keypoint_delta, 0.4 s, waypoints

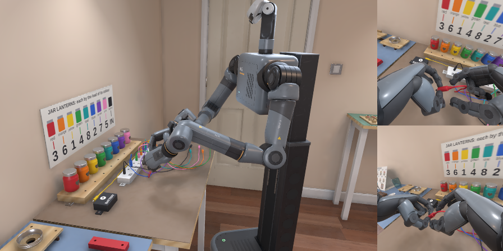R -125 463 1023, -7 70 -71, -100 -7 2, 13, tips 24 25 124, 25 66 125, 6 44 75, -13 40 66. L -132 492 987, -3 72 69, 92 -25 30, 0, tips 17 -35 107, 25 -56 109, 6 -45 63, -14 -42 56. Base. Camera 617, 0 31 95, 100 -1 0

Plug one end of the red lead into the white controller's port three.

R500502501504500501495500501t500500500i500500500m500500500r500500500 L504502503499496504500497504t502493497i499507497m500500500r500500500 B500500500
